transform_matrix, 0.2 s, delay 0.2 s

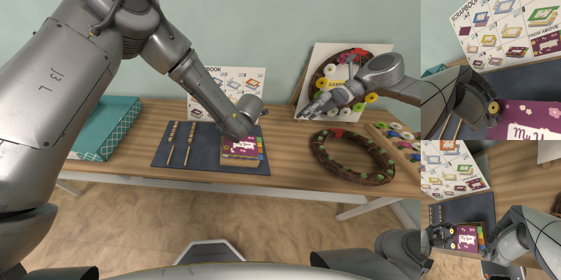R 544 -376 236, -38 86 -35, 57 -8 -82, 5, tips 16 35 135, 17 66 135, 7 47 80, -11 44 71. L 583 -107 108, 1 -1 -100, -90 -43 0, 32, tips 15 -26 134, 26 -75 135, 6 -75 135, -11 -43 71. Base. Head -3 48. Camera 134 -8 569, 67 -3 -75, -5 -100 0
right matrix: 0.728 0.570 -0.382 0.544 0.511 -0.079 0.856 -0.376 0.458 -0.818 -0.349 0.236; gripper: 0.005; thumb: 0.016 0.035 0.135; index: 0.017 0.066 0.135; middle: 0.007 0.047 0.080; ring: -0.011 0.044 0.071
left matrix: 0.429 -0.903 0.006 0.583 -0.903 -0.429 -0.013 -0.107 0.014 0.000 -1.000 0.108; gripper: 0.032; thumb: 0.015 -0.026 0.134; index: 0.026 -0.075 0.135; middle: 0.006 -0.075 0.135; ring: -0.011 -0.043 0.071
base: 0.000 0.000 0.000
head: -0.052 0.837

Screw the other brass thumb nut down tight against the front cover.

right matrix: 0.728 0.570 -0.382 0.544 0.511 -0.079 0.856 -0.375 0.458 -0.818 -0.349 0.236
left matrix: 0.666 -0.746 0.004 0.581 -0.746 -0.666 0.008 -0.107 -0.003 -0.008 -1.000 0.102; index: 0.026 -0.074 0.135
